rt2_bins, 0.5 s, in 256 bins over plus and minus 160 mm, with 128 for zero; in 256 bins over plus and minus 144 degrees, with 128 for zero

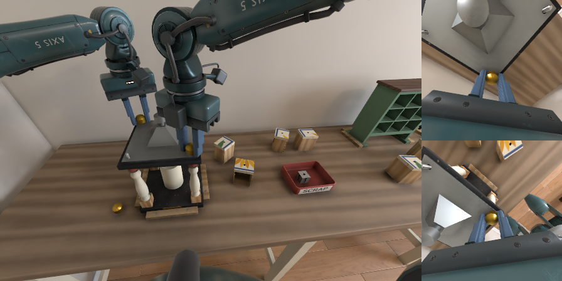R 393 -1 215, -1 1 -100, -60 -80 0, 25. L 531 132 214, 1 0 -100, -37 93 0, 25. Base. Head -7 39. Camera 114 -10 457, 77 -9 -63, -12 -99 0

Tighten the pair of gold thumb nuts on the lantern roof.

0 127 128 128 128 128 88 211 128 129 128 128 128 87 210 128 128 128 128 128
